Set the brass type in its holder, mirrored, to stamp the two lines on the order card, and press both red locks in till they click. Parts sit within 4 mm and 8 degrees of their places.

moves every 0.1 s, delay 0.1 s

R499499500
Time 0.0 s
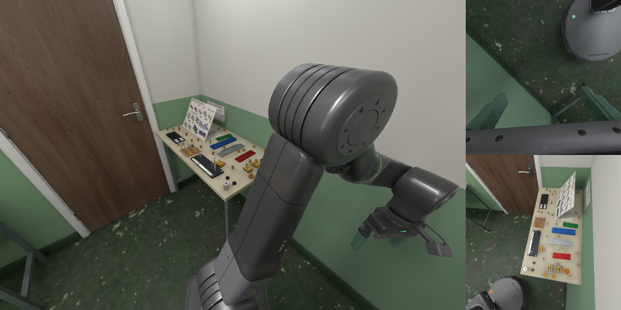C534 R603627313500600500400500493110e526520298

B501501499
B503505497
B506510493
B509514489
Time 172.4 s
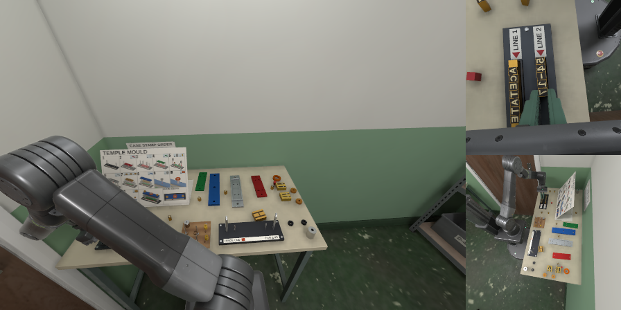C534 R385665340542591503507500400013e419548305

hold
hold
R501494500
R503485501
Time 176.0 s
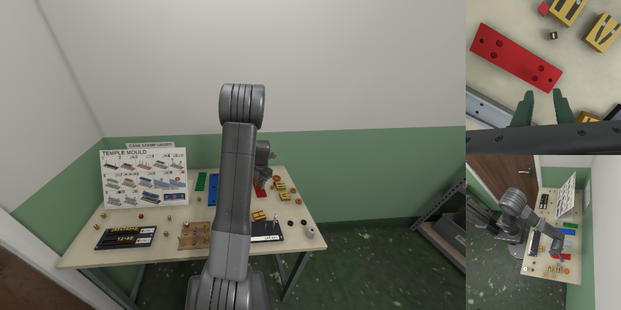C534 R539657407504600500570498429029e509535347

R533505513500496502500
R522506509500497501500
R512505505
hold
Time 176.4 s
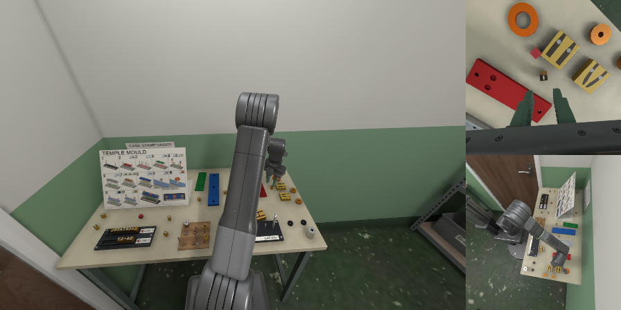C534 R552659412500600500574500433029e516540352

R500499500500500500500
hold
hold
R499506500
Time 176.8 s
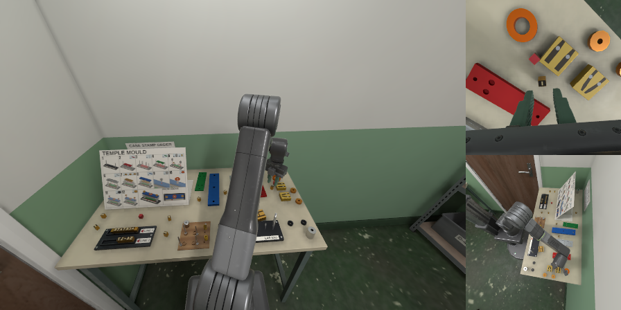C534 R552659413500600500574500433029e516541352

R499513501
R499516501501499500500
R500516500
R500513499
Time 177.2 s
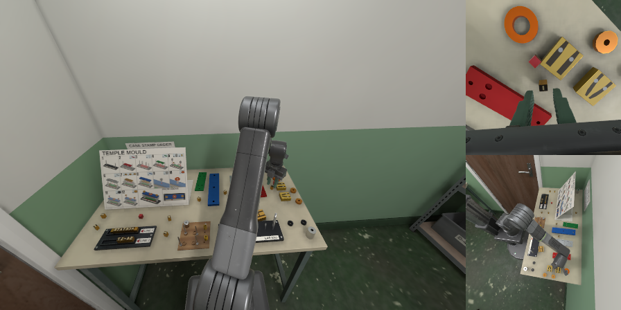C534 R552665413500600501575500434029e517544355

R499509499
R499504500
hold
hold
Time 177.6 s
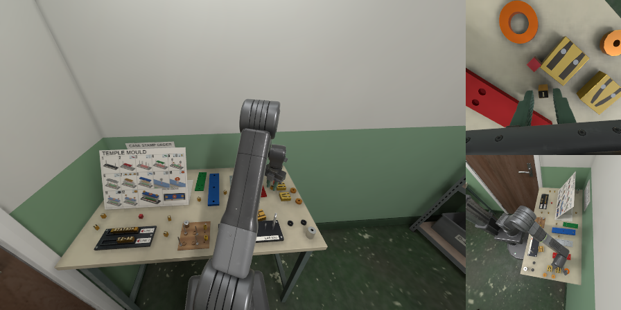C534 R552669414500600501575500434029e518545357

hold
hold
hold
R498498498
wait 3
